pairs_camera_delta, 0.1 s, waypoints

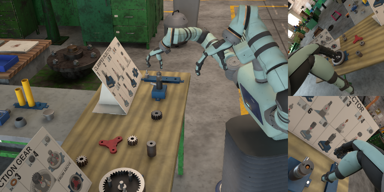R 59 -162 1618, 5 85 53, -92 -17 35, 57, tips 13 4 106, 18 73 106, 4 72 105. L 235 -91 1037, 6 84 53, 99 -13 11, 81, tips 13 10 103, 18 -89 104, 3 -90 105. Base. Camera 880, -5 -84 -53

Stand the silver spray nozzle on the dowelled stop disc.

R: position x=-30 y=-13 z=+73 rotation rx=+0.3 ry=-0.4 rz=-0.6 grip=-12 thumb thumb_x=+0 thumb_y=+5 thumb_z=-2 index index_x=+0 index_y=-6 index_z=+0 middle middle_x=+0 middle_y=-6 middle_z=+0 | L: position x=+0 y=-1 z=+0 rotation rx=+0.0 ry=+0.0 rz=+0.0 | base forward=+1 left=+0 turn_left=+0.0
